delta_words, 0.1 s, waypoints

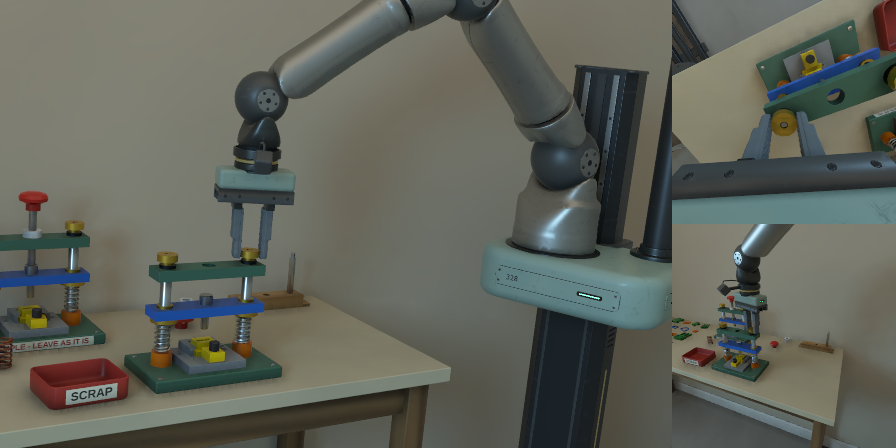R -99 323 1399, 0 100 0, -96 0 -26, 28. Base. Camera 1304, 2 19 98, 100 -9 0

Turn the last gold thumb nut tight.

R right 0 cw 3 close 28 B500500500
